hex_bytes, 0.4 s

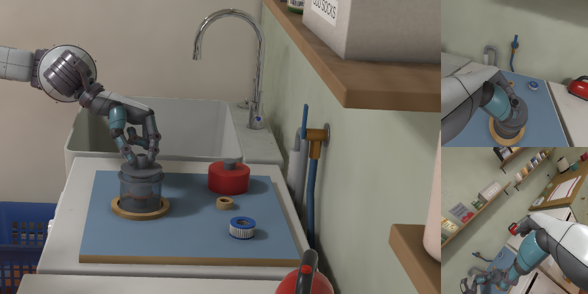R -512 335 1233, 75 32 58, 60 4 -80, 119, tips 21 -14 152, 30 130 154, 6 130 155. L -134 569 1494, 30 73 -62, -90 0 -44, 9, tips 21 -38 153, 23 -78 155, 9 -55 79. Camera 1561, 2 34 94, 100 -7 0

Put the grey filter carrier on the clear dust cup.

800800800800800800000800800800800800800800800800788804884800800800FFF800800800800800800800800800
